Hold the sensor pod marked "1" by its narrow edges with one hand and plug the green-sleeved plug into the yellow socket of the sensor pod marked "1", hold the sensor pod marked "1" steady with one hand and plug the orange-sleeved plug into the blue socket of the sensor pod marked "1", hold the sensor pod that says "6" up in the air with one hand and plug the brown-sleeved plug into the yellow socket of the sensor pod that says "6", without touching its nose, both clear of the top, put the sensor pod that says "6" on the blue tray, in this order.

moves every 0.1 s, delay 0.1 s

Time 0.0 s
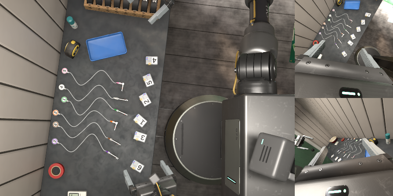C586 R497761340429517432441538571110e603779376 L502759214466580550594527521110e512695121

hold
B495500500
B484500500
B469500500
B455500500
B447500501
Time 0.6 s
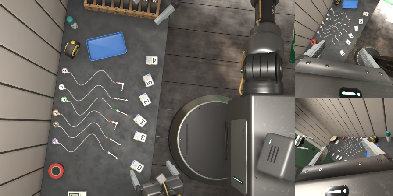C586 R505762340429517432441538571110e609779376 L509759214466580550594527521110e519695120

B443500501
B445500501
B452500500
R497501500 B465500500
B480500500
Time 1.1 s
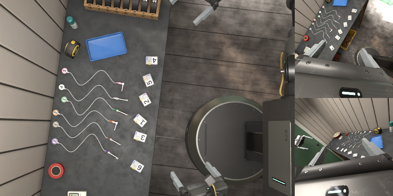C586 R536761339429517432441538571110e641779376 L541758213465579550594528522110e551695120

hold
hold
hold
hold
hold
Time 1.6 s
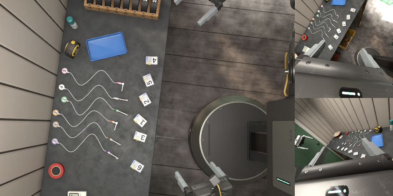C586 R536762339429517432441538571110e642779376 L541759213466580550594527522110e553695120

hold
hold
hold
hold
hold
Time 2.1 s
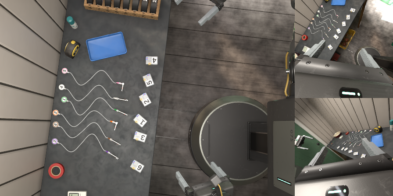C586 R537761339429517432441538571110e642779376 L542759213466580550594527522110e553695120

R489512486502505497486 L493517506502495499484
R476526472505510494472 L484535512505491498468
R469532466506511493500 L479544515506489497500
R468532466506511493460 L478544514506489497462
R472530467505511494460 L481542514506489498500
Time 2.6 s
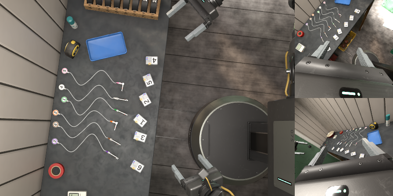C586 R525774326422529445456537582110e636777378 L534775219461577550590521537071e542708128

R476527469505511494460e471468512 L484538513506489498475e482534518
R481523474504509495460e469460512 L487532511505491498500
R486518482503507496464e473472507 L489524508503494499500
R488516486503506497500e474497500 L491521507503495499500
R488514486503506497500e471519494 L492519506503495499500
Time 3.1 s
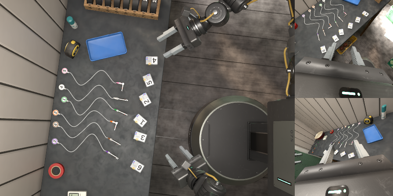C586 R516784314418539459471534590055e624764382 L527790224457575550585516550046e535721134

R486516483503506496486e463538486 L491522507503494499496
R481521477504508495500e450547477 L487529510504492498500
R476527471505510494485 L483537513505490498500
R473529468505511493500 L480540513506489498500
R472530467506511493500 L481542513506489497500
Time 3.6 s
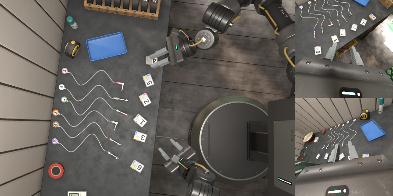C586 R504797301416550477490529595026e593785368 L519808230451573549576507565042e531741140

R473530467506511493500e431508457 L481542513506489497500
R474530466506511493500e430491457 L483538512506490498500
R474530467506512493500e430479453 L490523507504494499500
R474529468506512493500e433469450 L497507502
R477527470505510493500e441456450
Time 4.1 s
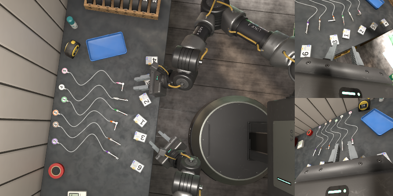C586 R490813282421561499513518598026e557780343 L512823235447571547566500575042e532758141

R479526473505510493500e448455449
R478528474506511493500e456465439
R476529470506511493500e465476431
R476530468505511492500e473480427
R477530467505512492500e479483424
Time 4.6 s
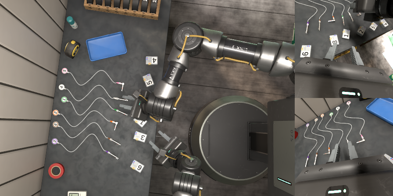C586 R477828267430568521533505594026e536763310 L512823235447571547567500575042e532759141

R484521476504508495500e489491444
R494509488
hold
R502502501499500499500
hold
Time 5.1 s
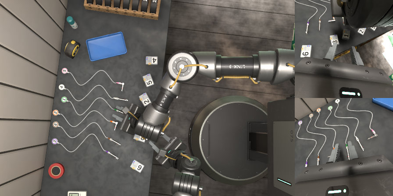C586 R473833261435570529540500591026e533761295 L513823235447571547567500575042e532759141

hold
R498508501
R496519506
R495522508
R495517506
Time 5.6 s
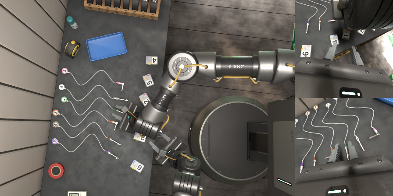C586 R471840263435571529540500591026e534764296 L513823235447571547567500575042e532759141

R496509502
hold
hold
R501500500500499500474
hold
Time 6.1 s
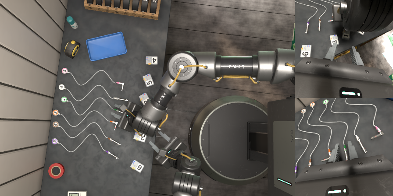C586 R470842263435571528540500592026e534765296 L513823235447571547567500575042e532759141

R500500501
hold
hold
hold
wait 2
R498484498498498500500
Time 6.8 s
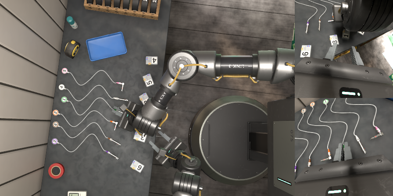C586 R470842263435571528540500592005e534765296 L512823235447571547567500575042e532759141

R497470495496494499500
R495473493493490499500
R494486492492487499500 L499501502
R493494490491485499500 L492509512500499500500
R493496489491485499500 L484517522
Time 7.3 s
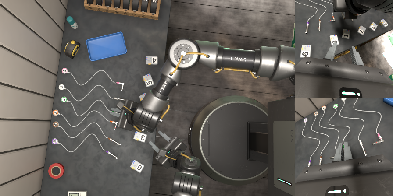C586 R468832260433574511525509597005e535757309 L512823236447571547567500575042e532760143

R493497490490484499500 L480520526500499500500e500512525
R493498490490484499500 L481518525500499501500
R494498490491484499500 L489511515500499501500
R495498490491485499500 L497504505
R495497489491485499500
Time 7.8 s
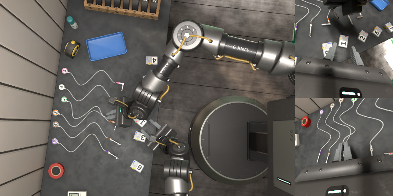C586 R464831255436575483500523597005e537756319 L504832246446571546565500576042e532765152

R495497489491485499500 L500500499
R494498490490485499500
R495498491490485499500
R496497491491485499500
R496497491491485499500
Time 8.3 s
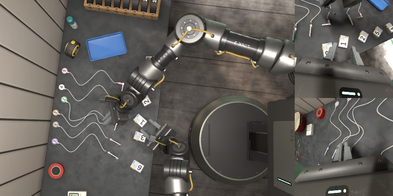C586 R462829249448570451473541587005e540759324 L504832246446571546565500576042e532765152

R496497490491485499500
R496496491492486499500
R497497495495491500500
hold
hold
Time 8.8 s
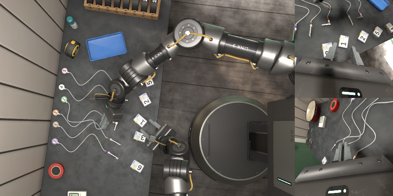C586 R460828245462563432455551573005e539761321 L503832246446571546565500576042e532765152

hold
hold
L497509502
L494517504
L494519505
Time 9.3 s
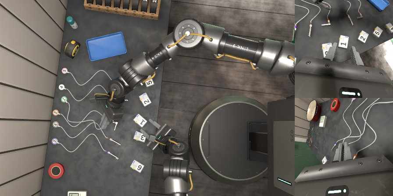C586 R460828245462563433455551573005e539761321 L503833247446570546565500576042e532766152

L495515505500500500500
L497512503
L498509502
hold
L500501500
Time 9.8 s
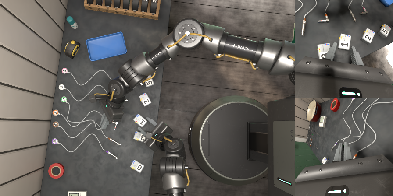C586 R460828245462563433455551573005e539761321 L501841249446571546565500576042e533771155

hold
L500500500500500500460
L500500500500500500460
L500500500500500500460
L501500500500500500465
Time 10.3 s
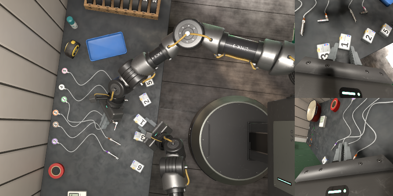C586 R460828245462563433455551573005e539761321 L500842249446571546565500576034e533771155

hold
hold
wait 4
R502499500497500497500 L498481500501501500500
R504498501494500494500 L495465501503503500500
R506497501493500493500 L488467504505506501500
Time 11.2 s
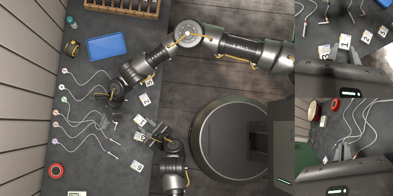C586 R460827245464562430458556571005e539762321 L500834249447570548566499575034e532767153

R506497501493500493500 L483478506508509502500
R505497501493500493500 L480486506510511503500
R504498501493500493500 L479490505511512504500
R504498501493500493500 L480492505511512504500
R505498501494500493500 L481492505510511503500
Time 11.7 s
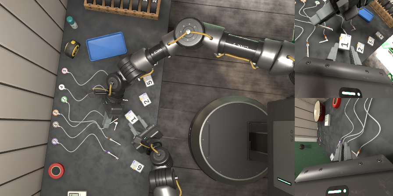C586 R463826246472557422466570563005e540764322 L489826252455558568580491560034e533767145

R503498501496500496500 L488495503506506502500
hold
hold
hold
hold
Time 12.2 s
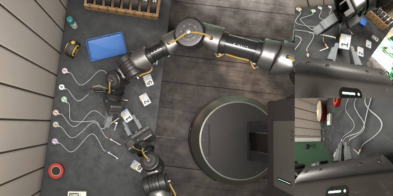C586 R464826246474555420469573561005e540765322 L486825253458553574583490555034e534768144

R504499502505500503500
R508499504508499505500
R508498504506499504500
R505499502
R503499502
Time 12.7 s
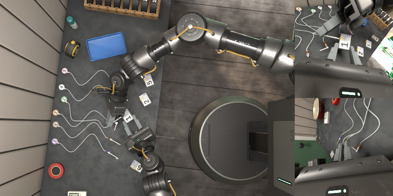C586 R467825247471560425465566566005e541762326 L487825253458553574583490555034e534768144

R503500501
R503500501
hold
hold
hold
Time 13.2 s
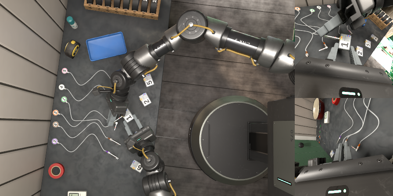C586 R467825248471559425465566566005e542762327 L487825253459553574584490554034e534768144

R500499499
R499498498
R498498500
R498500502
R500502502
R502504500
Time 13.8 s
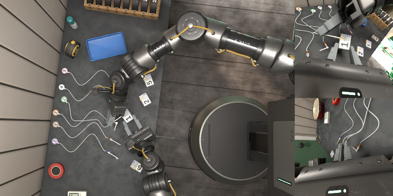C586 R466825248472560425465566566005e541762327 L486825253458553574583490555034e534768144

R502502498
R502500497
R502498497
R501496499
R501498502
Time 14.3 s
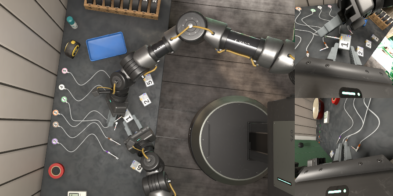C586 R467826247472560425465566566005e541763327 L487825253458553574583490555034e534768144

R502500503
R502501503 L499500500500500500500
L499500500
hold
hold
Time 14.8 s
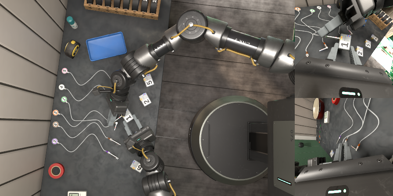C586 R467825248472559425465567566005e542762327 L487825253459553574584490554034e533768144

R505500503498501497500
R509500506
R511500508503500501500
R511500507507499504500
R509501505502499498500
R507501504497499492500
